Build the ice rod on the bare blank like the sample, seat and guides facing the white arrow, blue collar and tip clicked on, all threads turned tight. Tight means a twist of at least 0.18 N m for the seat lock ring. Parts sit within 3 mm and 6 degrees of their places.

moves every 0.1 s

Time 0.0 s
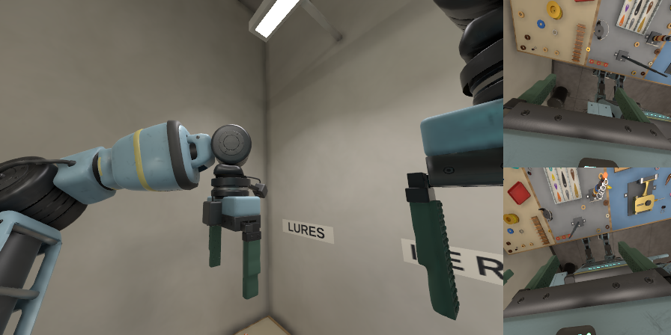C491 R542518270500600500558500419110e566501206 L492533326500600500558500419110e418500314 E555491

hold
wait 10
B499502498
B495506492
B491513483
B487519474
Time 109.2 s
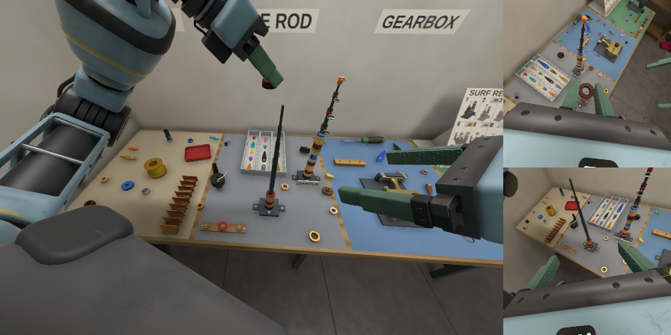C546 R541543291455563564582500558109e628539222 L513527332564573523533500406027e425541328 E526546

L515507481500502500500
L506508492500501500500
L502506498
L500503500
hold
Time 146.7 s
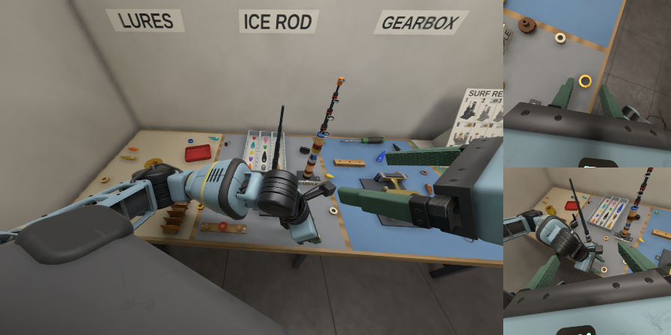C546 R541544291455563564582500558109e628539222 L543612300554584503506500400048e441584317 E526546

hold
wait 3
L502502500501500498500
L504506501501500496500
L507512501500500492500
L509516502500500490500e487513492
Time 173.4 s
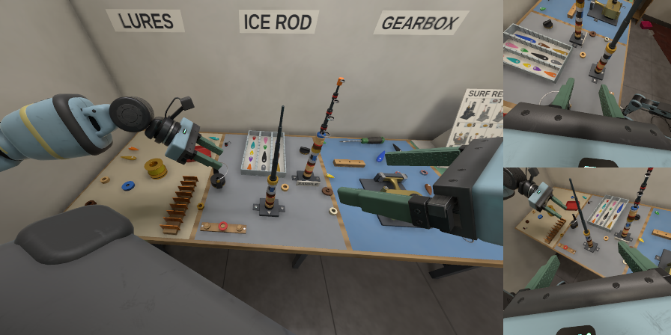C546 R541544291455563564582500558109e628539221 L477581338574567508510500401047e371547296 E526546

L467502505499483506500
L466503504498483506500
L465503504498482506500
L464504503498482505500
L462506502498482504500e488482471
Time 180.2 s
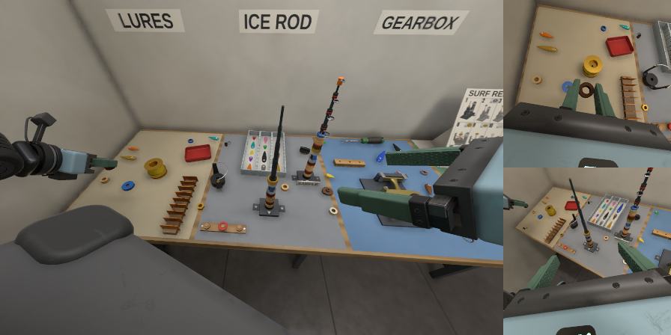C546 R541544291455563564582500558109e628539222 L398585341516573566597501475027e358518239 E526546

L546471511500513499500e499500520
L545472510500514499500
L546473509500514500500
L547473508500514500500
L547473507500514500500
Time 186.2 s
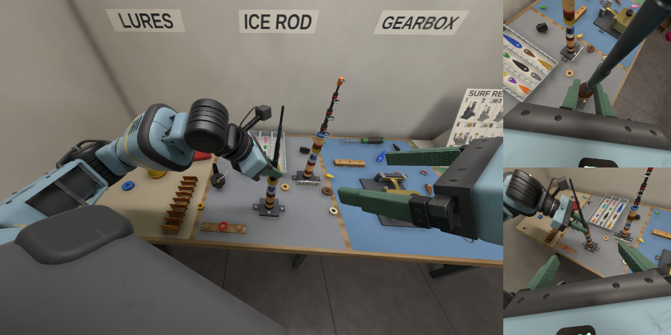C546 R541544291455563564582500558109e628539221 L517581326564574521532499405027e410569320 E526546

L500511500
L499506500
L500503500
L500501500
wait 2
L500501500500500500515
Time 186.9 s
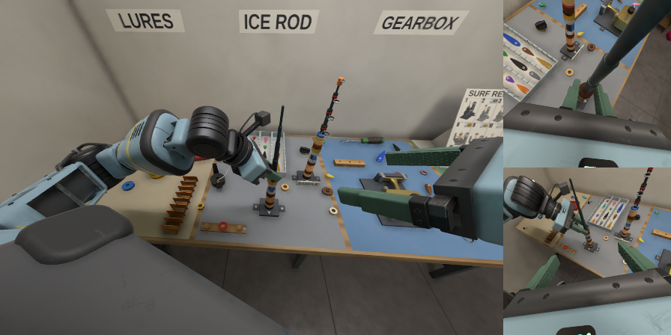C546 R541544291455563564582500558109e628539222 L517584326565573521532499405027e409570319 E526546

hold
hold
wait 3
L497499499
L491498497
L482497494501500501500
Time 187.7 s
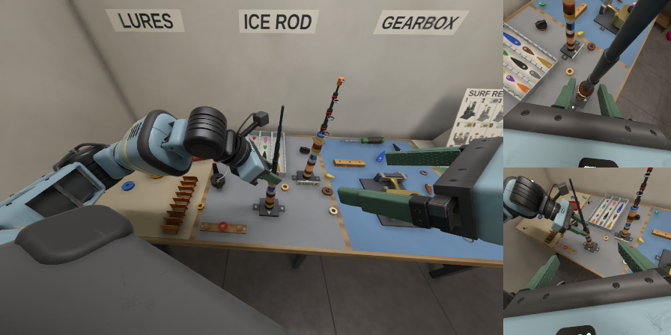C546 R541544291455563564582500558109e628539221 L515583326565573521532499405042e408570318 E526546

L473495491e472488492
L467499494500503501500e462485486
L463507502499509502500
L463517505498513504500
L465525503499516505500
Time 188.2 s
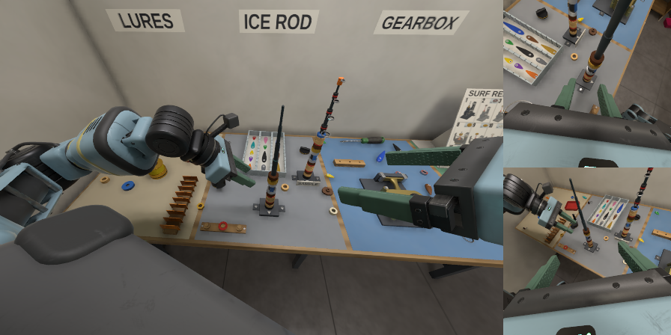C546 R541543291455563564582500558109e628539222 L498586325564576514521500402042e389563310 E526546

L466531495499517505500
L466533485499517505500
L466532477500517505500
L469529471501516505500
L475525470501514505500
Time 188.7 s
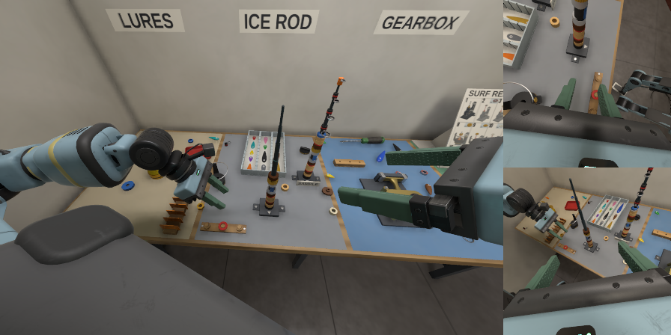C546 R541543291455563564582500558109e628539221 L480602316558581495491500400042e374556298 E526546

L483521475500510504500
L492515483500506503500
L497511492
L500506497
hold
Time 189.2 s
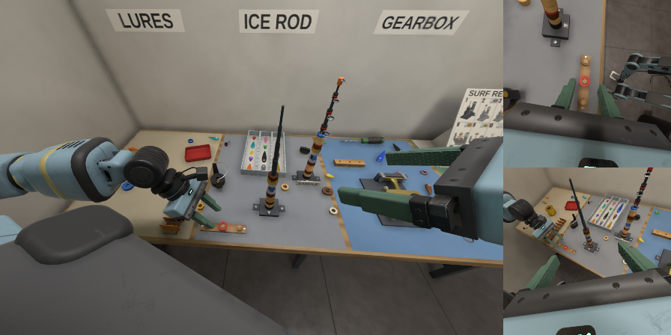C546 R541544291455563564582500558109e628539222 L475609308553584489480500402042e371554295 E526546

L501500500
hold
hold
hold
L501503500500500498500
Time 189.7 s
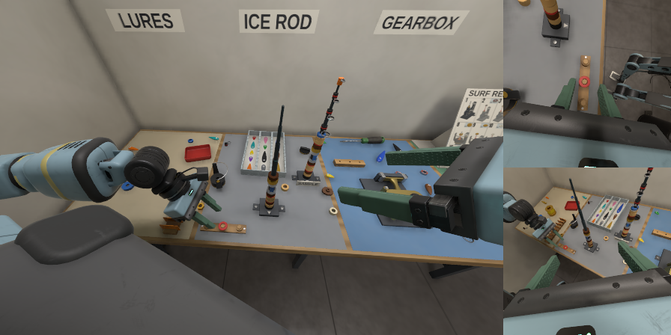C546 R541543291455563564582500558109e628539222 L475610308554584490481500402042e372555295 E526546

L504506500499500496500
L507511500498500492500
L509515500498500490500
L509519500498500491500
L508520499499500493500
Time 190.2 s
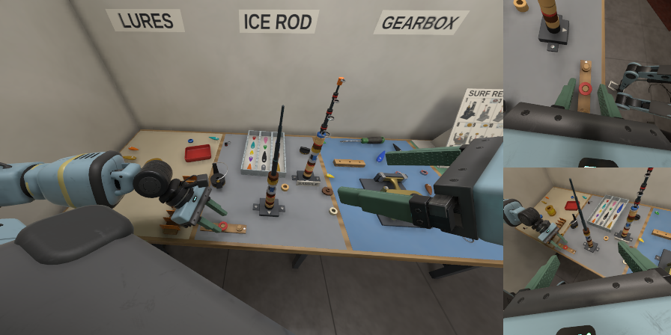C546 R541543291455563564582500558109e628539222 L479617308565575487480500402042e371557294 E526546

L506515499499500496500
L503509500
hold
L500501500
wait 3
L500500500500500500482
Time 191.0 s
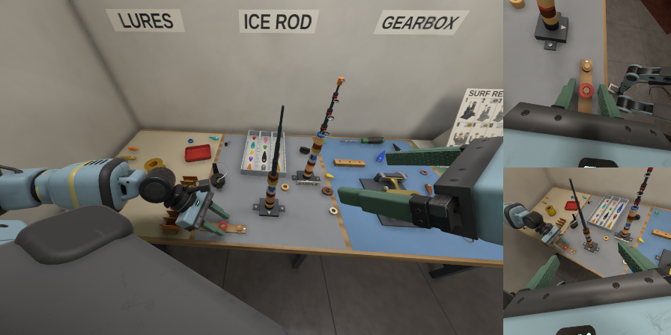C546 R541543291455563564582500558109e628539222 L480621307567573486480500402042e372560294 E526546

hold
hold
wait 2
L500500500500500500496
L500496500
L500490500
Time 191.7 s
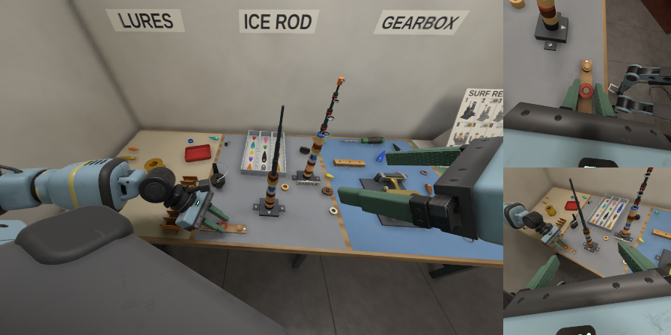C546 R541543291455563564582500558109e628539221 L480620307567573486480500402027e372560294 E526546

L501478501
L504465503
L507456506500499500500
L510452509500498500500
L511450511500498500500e507493511
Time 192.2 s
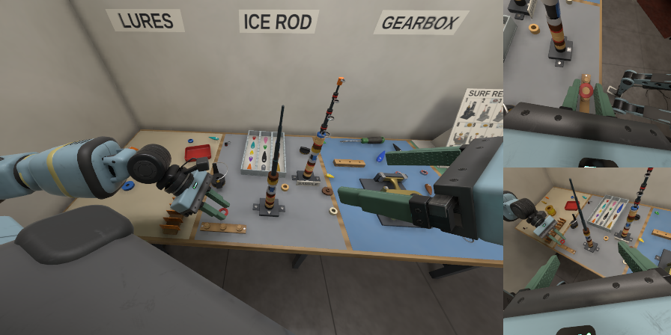C546 R541543291455563564582500558109e628539222 L483601310567574488482500402027e372556296 E526546

L512450512500497500500
L512450513500495500500
L512450513500494499500
L512450513500494499500
L513451512500493500500
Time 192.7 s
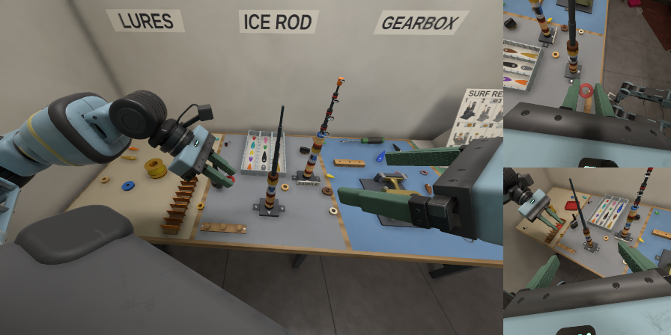C546 R541544291455563564582500558109e628539222 L489574317568573494491500400027e380554305 E526546

L514450512500492500500
L515450512500492500500e529489525
L517451510500491500500e531484525
L518452509500490500500
L521453509501489500500
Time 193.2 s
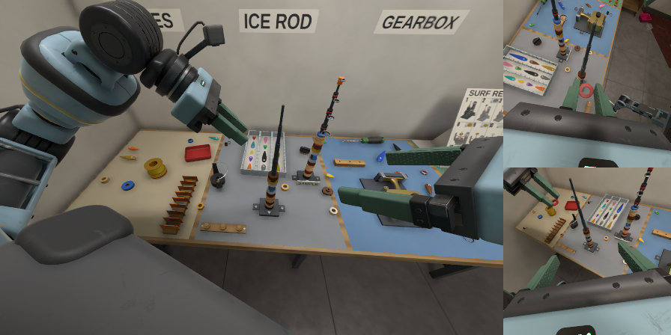C546 R541543291455563564582500558109e628539222 L498548323568574505507500400027e396548318 E526546

L525455509501488500500
L530459507500487500500
L533467505500487499500
L531480503500489499500
L523496502500493500500
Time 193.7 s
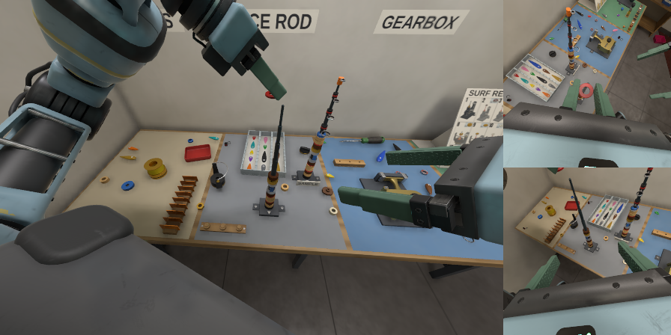C546 R541543291455563564582500558109e628539222 L513529327565574519529500404027e418535327 E526546

L513505501501496500500
L505506501
L501505500
hold
hold
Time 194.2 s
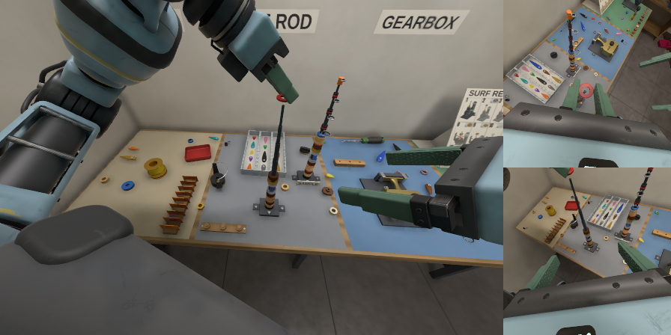C546 R541543291455563564582500558109e628539222 L517531327564573522532501405027e421536327 E526546

hold
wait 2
L500502500
L500504500
L500507500
L500512500
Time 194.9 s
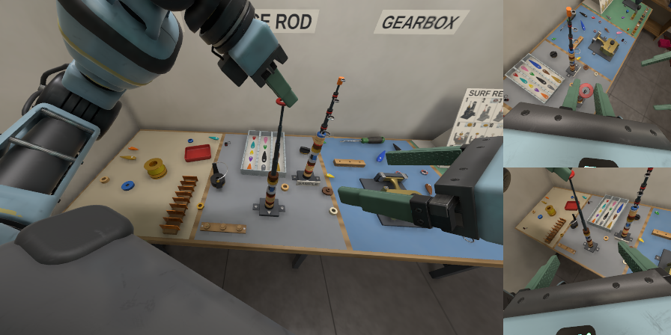C546 R541543291455563564582500558109e628539222 L517533327564573522532500405027e421537327 E526546

L500521500
L500530501
L499539501e485519496
L499544500
L499545500
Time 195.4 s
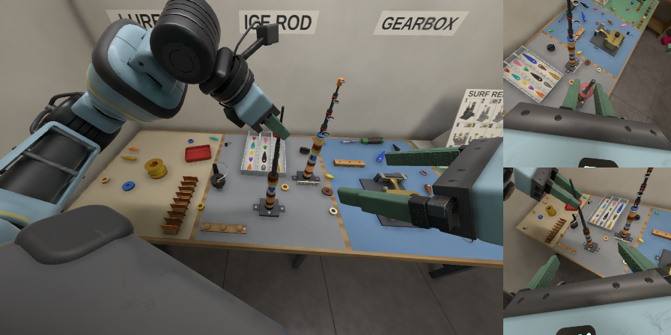C546 R541544291455563564582500558109e628539221 L517553327564573522532501405027e415546326 E526546

L500542500
L500532500
L500523500
L500514500
L500508500
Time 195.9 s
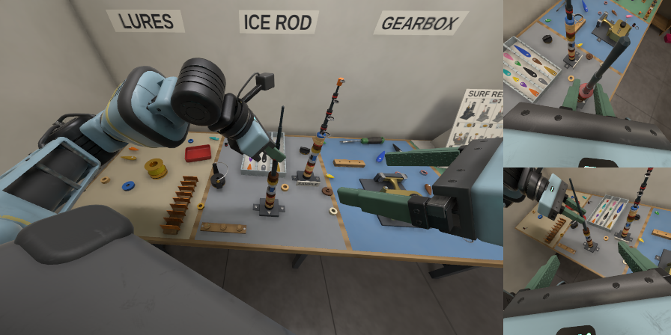C546 R541544291455563564582500558109e628539221 L517566327564573522532501405027e411555324 E526546

hold
hold
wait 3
L500501499
L501503499
L501506500501500501500
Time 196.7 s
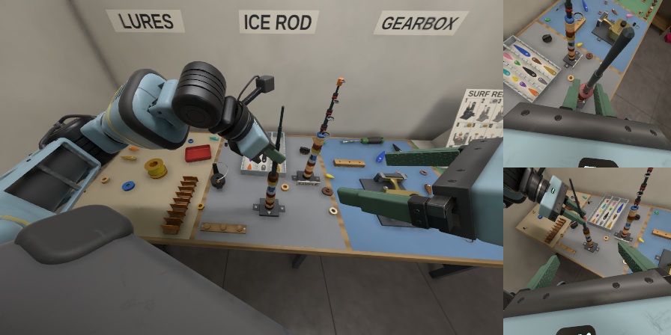C546 R541544291455563564582500558109e628539222 L517567327564573522532501405027e411556324 E526546

L500509500
L500518500500500500500
L500526500
L500528500
L500524500
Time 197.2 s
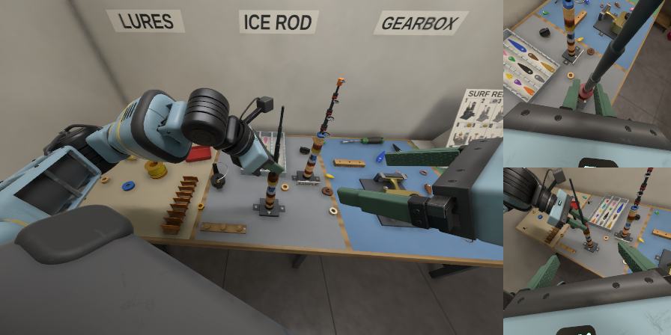C546 R541544291455563564582500558109e628539221 L517577327564574523532501405027e409561322 E526546

L500516500
L499509500
hold
hold
hold
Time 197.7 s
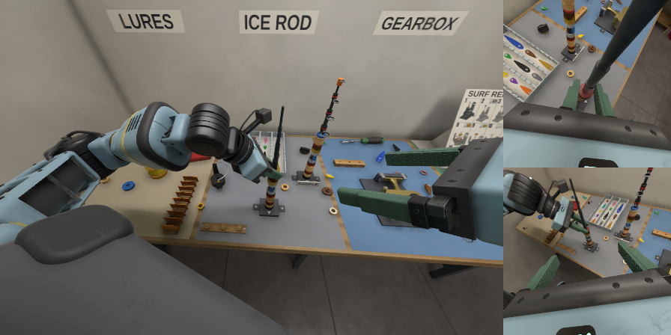C546 R541544291455563564582500558109e628539222 L517582327564573523532501405027e408563321 E526546

hold
L500502500500500501515
hold
hold
hold
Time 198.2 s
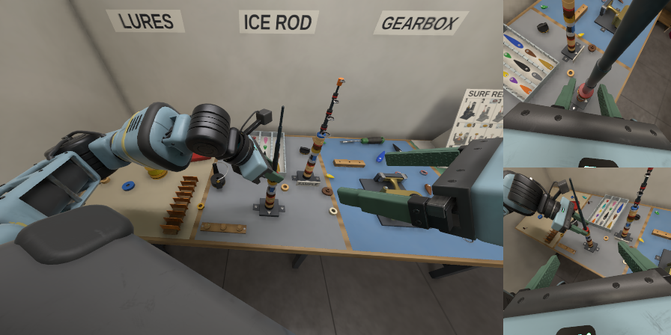C546 R541544291455563564582500558109e628539221 L517582326564574523532502405042e408563321 E526546

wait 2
L499499500
L494498498499500499500
L486497495
L476496492499500500500
L470496493499501500500e468488487
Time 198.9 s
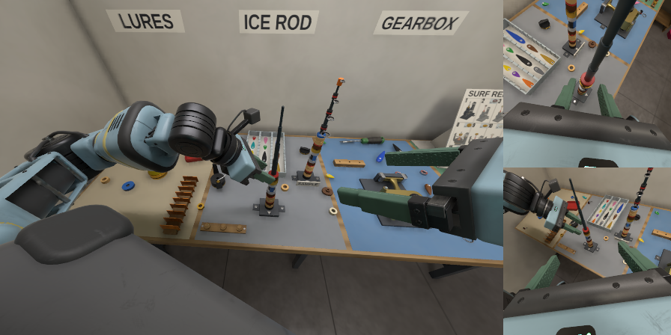C546 R541544291455563564582500558109e628539221 L509581324564574522532500405042e402562319 E526546

L471500510499506501500e466486485
L477507529499512503504
L489514541499516504500
L500521544499518504500
L511525541500518504500
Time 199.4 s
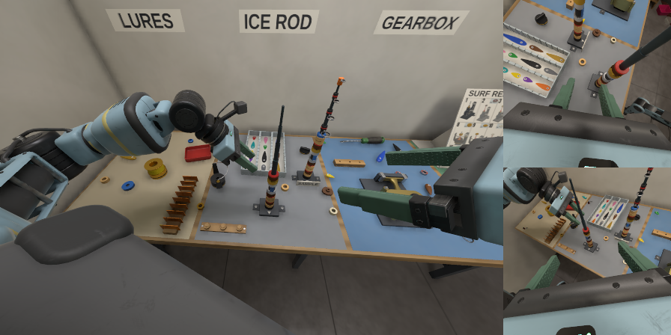C546 R541544291455563564582500558109e628539222 L502587341563577504508499400046e394559315 E526546

L519528536500518505500
L528530527501518506500
L534532517501518505500
L538531504502516504500
L539530494502514504500
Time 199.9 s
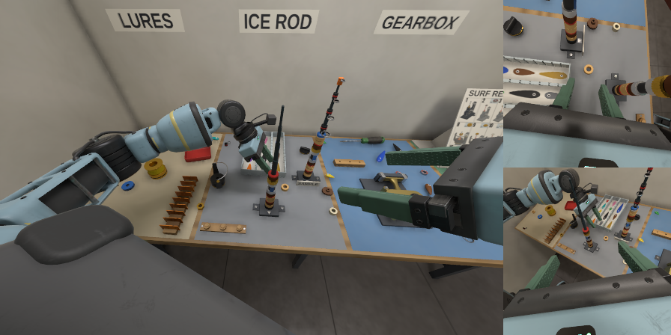C546 R541544291455563564582500558109e628539221 L519604350555582486476499403046e418566323 E526546

L533525489502510503500e535506505
L523520489501506502500
L512514492501503501500
L506509496
hold
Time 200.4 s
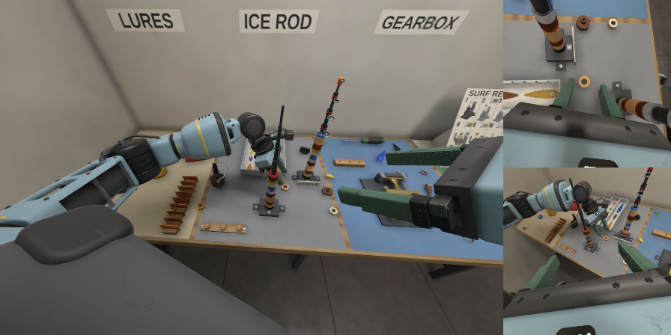C546 R541543291455563564582500558109e628539222 L528612346551584482468500405046e430569324 E526546

L501501499
hold
L500500500
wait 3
L501502500499500498500
L503506500498500495500
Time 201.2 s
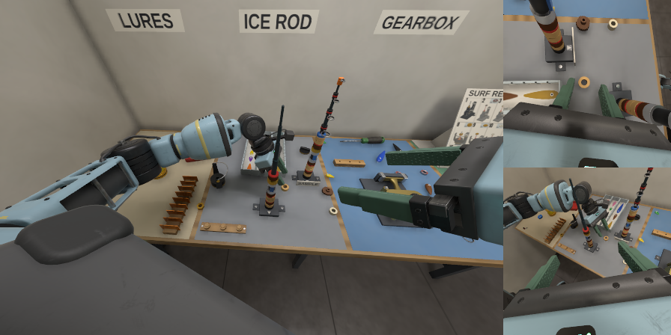C546 R541543291455563564582500558109e628539222 L528612346552583482468500405046e430570324 E526546

L505513500497500492500
L508517500497500490500
L508521499497500491500
L507521499498500494500
L505515499499500497500
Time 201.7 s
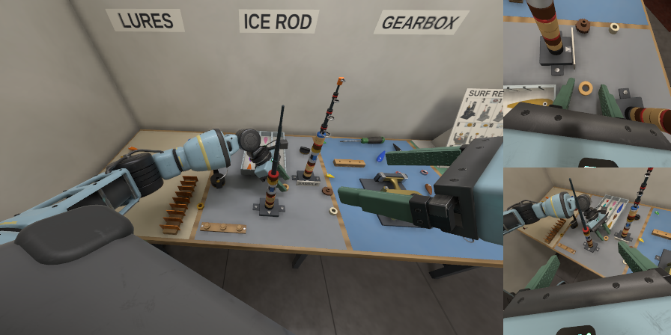C546 R541543291455563564582500558109e628539221 L531621346563574478468500405046e430578320 E526546

L503509499
L501504500500500499500
hold
hold
L500500500500500500478
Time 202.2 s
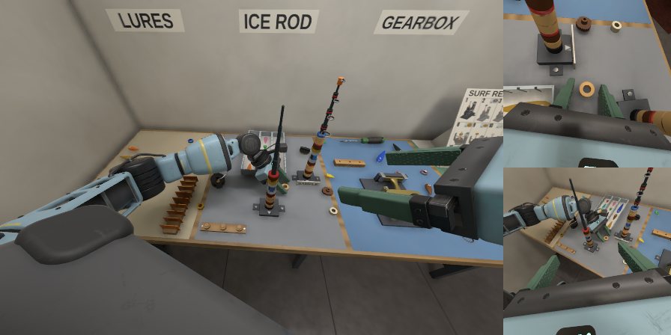C546 R541543291455563564582500558109e628539222 L532624346565573478468500405046e430580320 E526546

hold
hold
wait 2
L500500500500500500497
L500498500
L500492500500500500497
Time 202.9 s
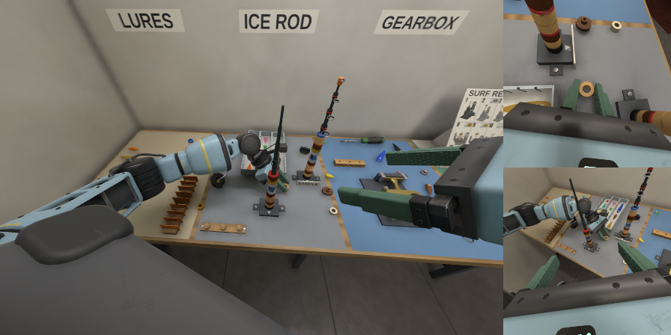C546 R541543291455563564582500558109e628539222 L532624346565573478468500405027e430580320 E526546

L499483501
L498469503
L497457505500499500500e495478509
L496449508
L495447509500498501500
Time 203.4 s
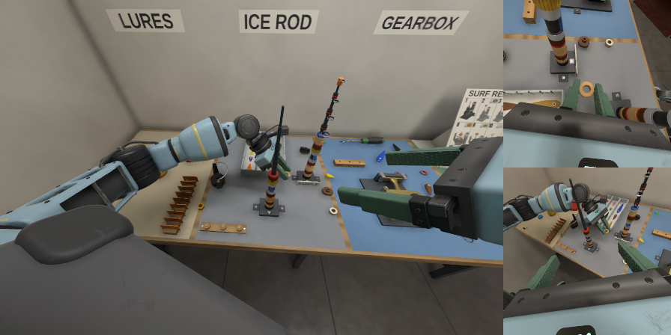C546 R541544291455563564582500558109e628539222 L531606348565573479469500405027e428571323 E526546

L495446510500497501500
L495446511500496500500
L494446509500496500500
L494447507500495500500e497473506
L495446505500493500500e496472505
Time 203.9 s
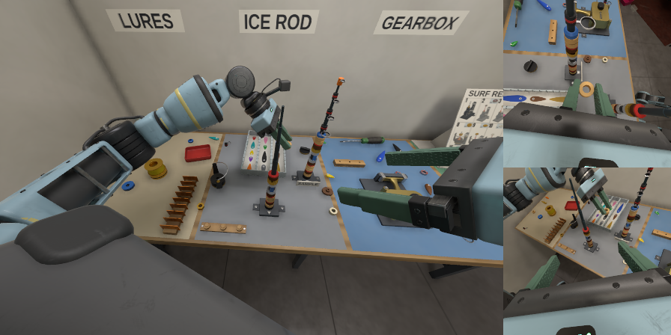C546 R541544291455563564582500558109e628539221 L528580353566574483475500403027e427558327 E526546

L495446502500492500500e497473504
L494446496500491500500e497474503
L493448491500490500500e493475501
L492449484500489500500e491475500
L491453478500488500500e490475499
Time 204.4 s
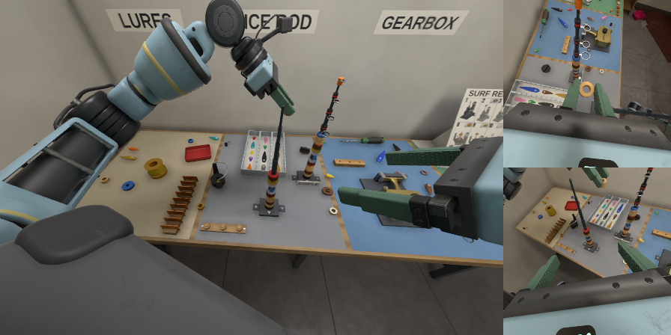C546 R541544291455563564582500558109e628539221 L525548350568573496494500400027e425544328 E526546

L490457472500488500500
L489462466500488500500
L487470463500489500500
L487477463500490500500
L490489470499493500500
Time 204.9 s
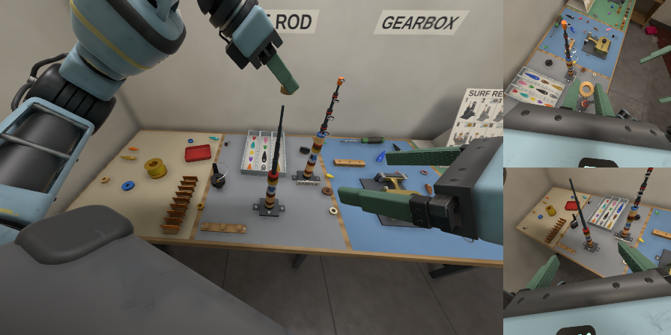C546 R541543291455563564582500558109e628539222 L519529332567573511515501401027e419533327 E526546

L493499479499496500500
L497505490499498500500
L499505497
L500504500500500500500
hold
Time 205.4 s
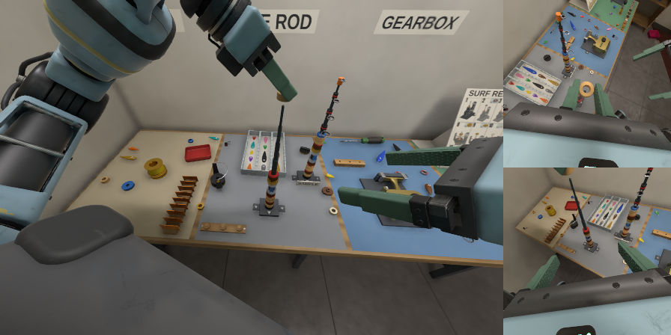C546 R541543291455563564582500558109e628539221 L517530327567573513520500402027e417533326 E526546

hold
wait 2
L500502500
L500504500
L500507500
L500511500
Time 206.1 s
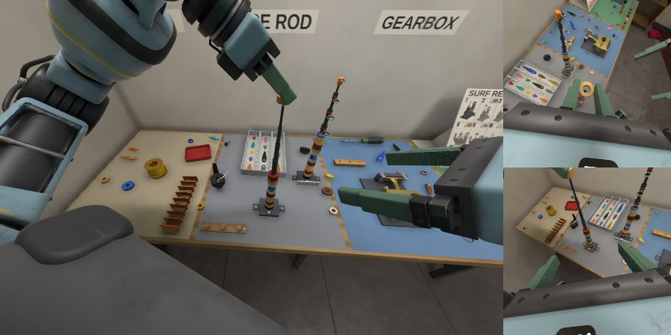C546 R541543291455563564582500558109e628539222 L517532327567573513519500402027e416534326 E526546

L499521500
L499531500e490515498
L500539501e487518497
L500544501e487520496
L500544500
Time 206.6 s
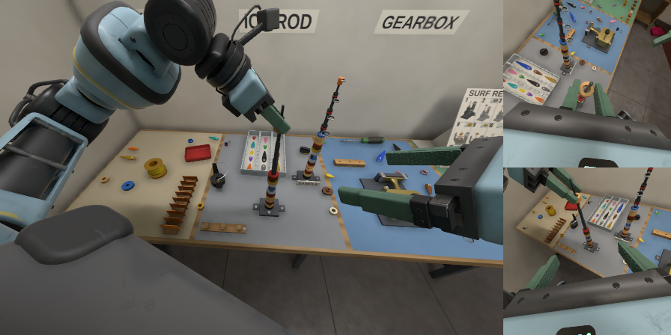C546 R541543291455563564582500558109e628539222 L517549327567573513519500402027e411542325 E526546

L500541499
L500534500
L500524500
L500514500
L500507500
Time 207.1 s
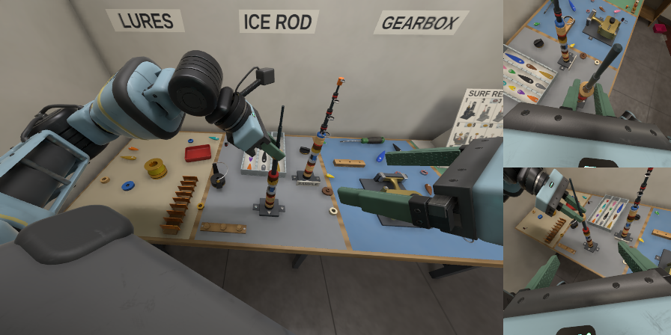C546 R541544291455563564582500558109e628539221 L517565326567573513519500402027e408550323 E526546

hold
L499501500
hold
L500500500
hold
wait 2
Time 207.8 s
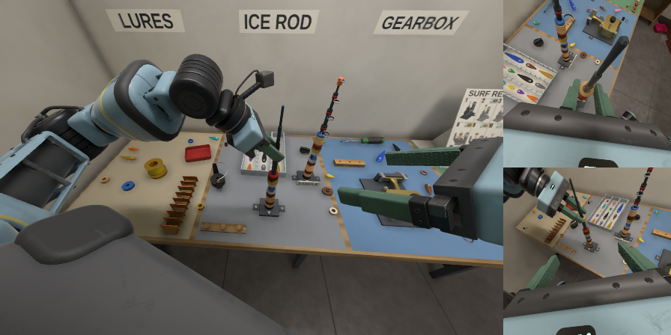C546 R541544291455563564582500558109e628539222 L516565326567573513519500402027e407551323 E526546

L500501500499500501500
L501503500
L501506500
L500509500
L500517500
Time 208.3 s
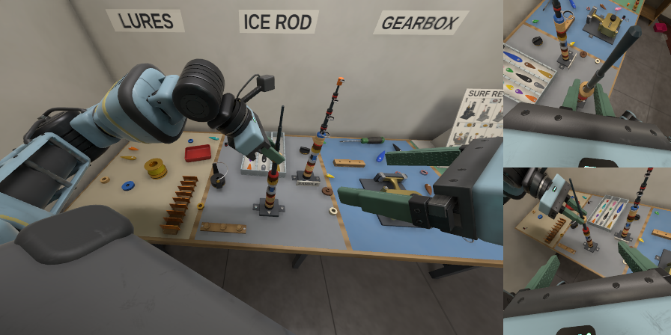C546 R541544291455563564582500558109e628539222 L517567326566574513519500402027e408551323 E526546

L500527500
L500527501500500500506
L500523500
L499515500
L499508500
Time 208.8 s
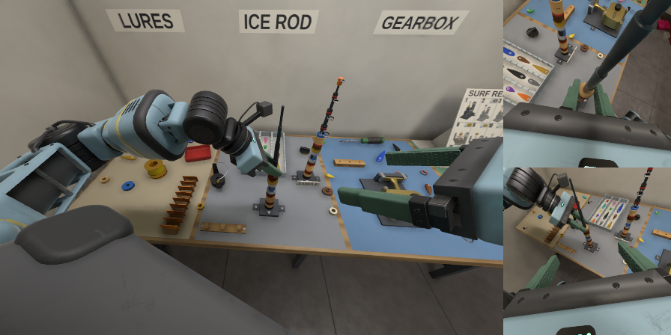C546 R541544291455563564582500558109e628539222 L517579326566574513519500402027e406557321 E526546

hold
hold
hold
L500500500500500501516
hold
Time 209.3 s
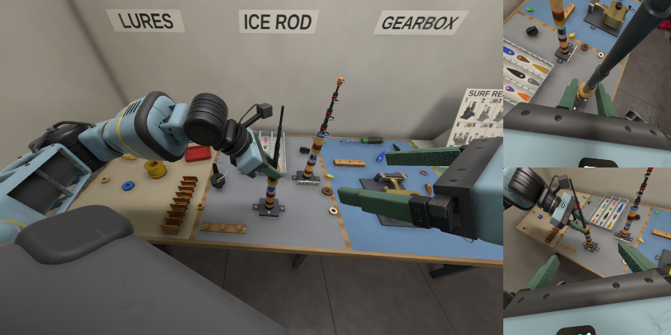C546 R541544291455563564582500558109e628539222 L517580326566574513519500402041e406558321 E526546

hold
L500500500
Le498497500
hold
L496499499
L489498498
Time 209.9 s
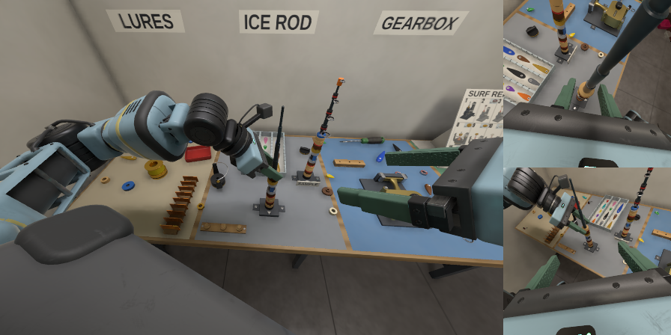C546 R541544291455563564582500558109e628539221 L516580326566574513519500402043e405557321 E526546

L480496497
L471495495
L462497500500497500500
L456502510500492501500
L451507518499488503503
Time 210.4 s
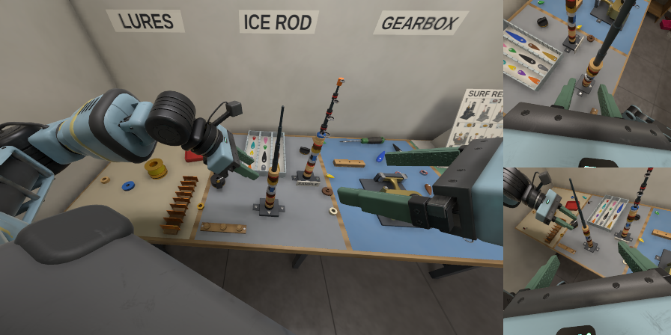C546 R541544291455563564582500558109e628539221 L499579327565575517525500403043e388553312 E526546

L450510521499485503500
L449511522499484503500
L448511521499484502500
L447511519499483502500
L447511517498483502500
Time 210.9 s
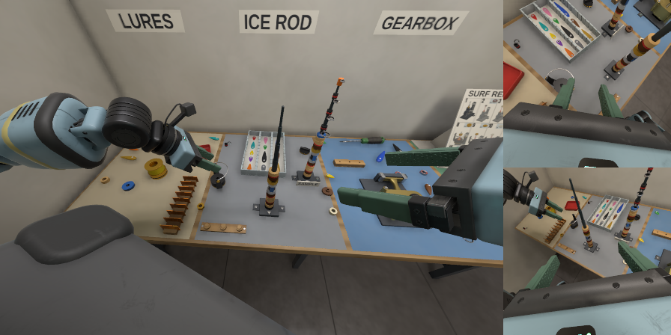C546 R541544291455563564582500558109e628539221 L471584338554578532551500414046e369545294 E526546

L447511516498483502500
L446511515499483502500e481481465
L445511513499483502500e483483464
L445510511499483501500e487485466
L445510510499483501500e490483468
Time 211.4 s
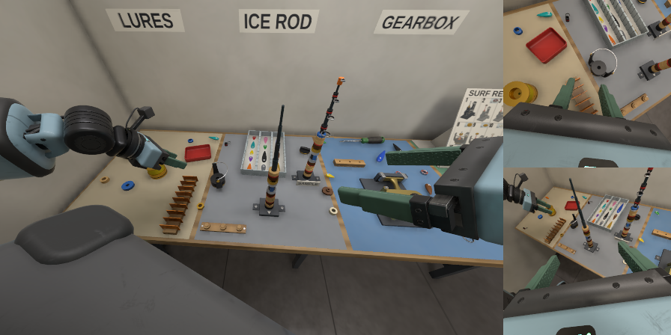C546 R541544291455563564582500558109e628539222 L442590345539580545575500434046e359535275 E526546

L445511510499482501500e493485472
L445512508499482501500
L444510508499483500500
L444511506498483500500
L445512505498483501500
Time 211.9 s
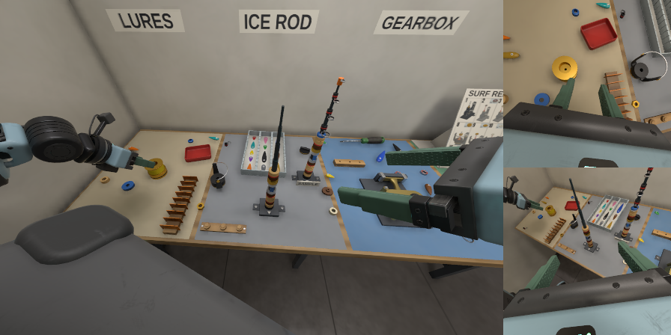C546 R541544291455563564582500558109e628539222 L412596349522582553592500462046e357527261 E526546

L444512505499482501500e499496486
L443512504499482501500
L444513503499482500500
L444514503499482500500
L446514503499483500500e499501495
